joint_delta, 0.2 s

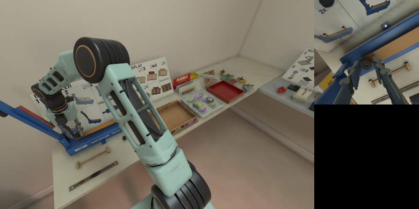R joints -6 43 27 85 -21 56 53, 550 237 108, 1 3 -100, -26 -97 -3, 33. Torso joints 350. Base. Camera -10 91 672, 62 -40 -68, -54 -84 0

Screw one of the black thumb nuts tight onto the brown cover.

R546525577493436522241500 T502 B500500500
